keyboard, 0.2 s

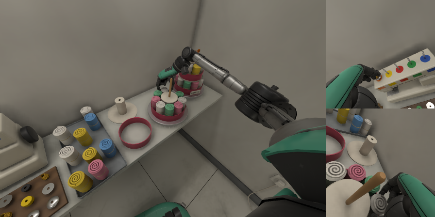R 29 415 547, 1 100 -1, -99 2 13, 25, tips 15 18 124, 14 73 125, 7 44 69, -10 41 61, -21 40 56. L -502 172 17, 0 100 1, 81 1 -58, 96, tips 15 12 123, 21 -106 124, 4 -106 125, -13 -107 122, -28 -104 102. Base. Head -24 39. Camera 511, 4 72 70, 100 -5 0

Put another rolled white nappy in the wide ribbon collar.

R> r5 z4 thumb 0 -1 0 index 0 1 0
